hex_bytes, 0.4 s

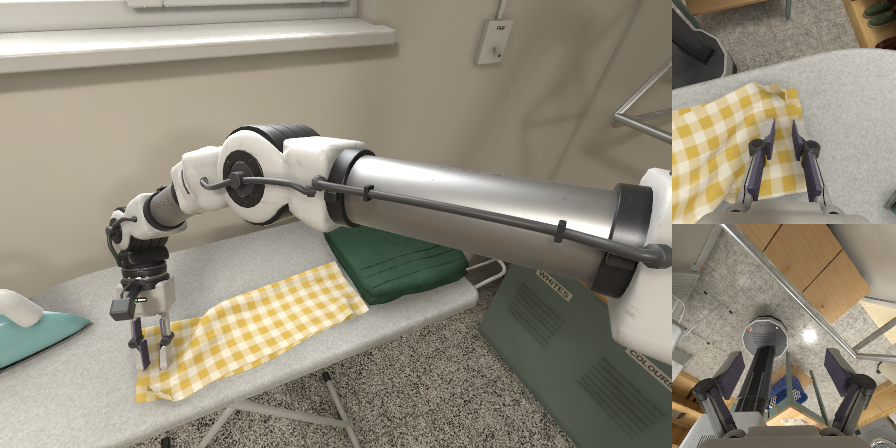R 896 131 398, 0 100 0, 94 0 -35, 96. L -276 561 306, 6 84 -53, -99 0 -12, 23. Camera 1461, 3 64 76, 100 -4 0

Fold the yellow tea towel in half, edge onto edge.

8067F78018008007FF0007C18C27AA7F18027C6B8B
